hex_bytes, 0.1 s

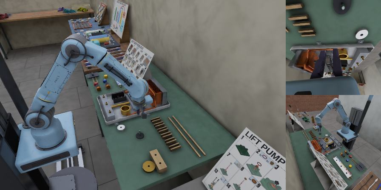R -41 653 783, -3 97 24, -87 9 -48, 19. Base. Camera 772, -2 57 82, 100 3 0

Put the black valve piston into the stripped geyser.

8D78A68487A48B8792BAC800800800
